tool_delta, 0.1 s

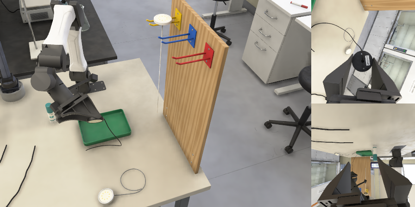R -560 814 758, 79 62 5, -18 16 97, 75. L -164 716 670, 64 56 -53, 37 -83 -43, 54. Camera 932, 3 69 72, 100 -4 0

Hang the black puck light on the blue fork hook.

R500500500 L506527486485497487498
